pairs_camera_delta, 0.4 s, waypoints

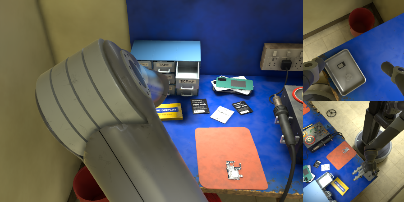R -84 116 940, -27 54 80, 60 -56 58, 102, tips 0 -64 176, 30 125 157, 0 61 178, -30 125 157. Camera 793, -5 -77 -64

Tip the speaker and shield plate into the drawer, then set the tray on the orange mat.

position x=+17 y=+33 z=+4 rotation rx=-0.5 ry=-23.2 rz=-9.7 thumb thumb_x=+0 thumb_y=+0 thumb_z=+0 index index_x=+0 index_y=+0 index_z=+0 middle middle_x=+0 middle_y=+0 middle_z=+0 ring ring_x=+0 ring_y=+0 ring_z=+0
